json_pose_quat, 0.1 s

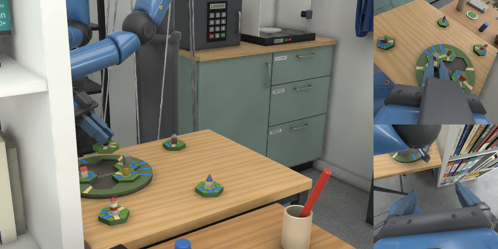R 482 -94 140, 47 42 -78, 76 -64 12, 94. L 540 169 85, 2 80 -60, 100 -3 0, 15. Base. Camera 1490 763 498, -88 -35 -33, -37 93 1
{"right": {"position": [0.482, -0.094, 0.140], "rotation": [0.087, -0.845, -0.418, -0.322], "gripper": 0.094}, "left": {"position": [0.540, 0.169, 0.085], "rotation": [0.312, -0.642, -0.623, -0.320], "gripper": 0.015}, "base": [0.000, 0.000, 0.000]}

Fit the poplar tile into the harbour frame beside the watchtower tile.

{"right": {"position": [0.481, -0.094, 0.141]}, "left": {"position": [0.539, 0.169, 0.069], "rotation": [0.310, -0.645, -0.622, -0.318], "gripper": 0.000}}
